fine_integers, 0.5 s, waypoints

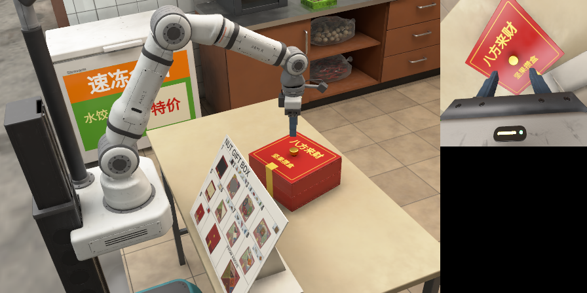R 604 -48 227, 0 0 -100, -50 -86 0, 60. Base. Camera 42 -1162 983, 23 81 -55, 94 -33 -9
60444,-4845,22722,30310,-8183,3,6012,0,0,0

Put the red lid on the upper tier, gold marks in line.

done
